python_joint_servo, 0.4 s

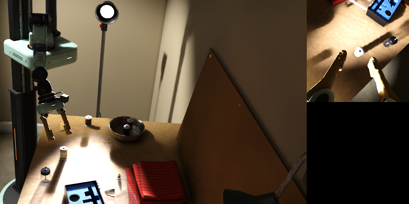R joints 35 64 80 82 18 74, 481 -216 983, 60 -5 -80, -9 -100 0, 56. Torso joints 879. Camera 1354 -883 1741, -52 71 -48, 76 64 14
arm.servo_j([0.618, 1.117, 1.401, 1.429, 0.314, 1.284])
arm.gripper.move(0.056)
torso.move(0.879)

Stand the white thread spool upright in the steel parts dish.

arm.servo_j([0.627, 1.120, 1.393, 1.415, 0.315, 1.299])
